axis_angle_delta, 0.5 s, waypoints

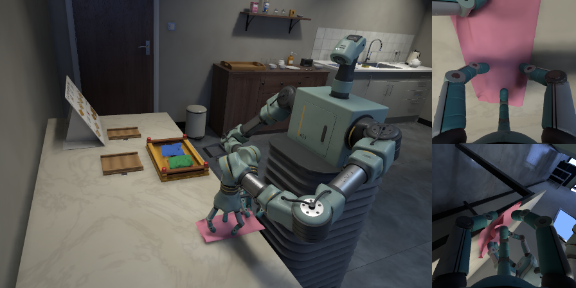R 327 21 14, 29 75 -60, 22 56 80, 27, tips 0 -21 147, 20 12 147, -18 10 147. L 456 46 15, 0 -1 -100, -48 88 -1, 60, tips 0 38 146, 33 -19 147, -33 -19 146. Base. Camera 867 716 693, -42 -80 -43, -90 42 9

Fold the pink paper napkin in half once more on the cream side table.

right position: 0.0 0.0 0.2; rotation: -0.23 -0.10 0.97 0.6; gripper: 0.9; thumb: 0.0 1.0 0.0; index: -0.8 -0.5 0.0; middle: 0.9 -0.5 0.0
left position: 0.1 0.1 -0.1; rotation: 0.99 -0.13 0.11 0.2; gripper: 6.0; thumb: 0.0 0.0 0.0; index: 0.1 0.0 0.1; middle: 0.0 0.0 0.0
base: 0.0 0.1 0.1
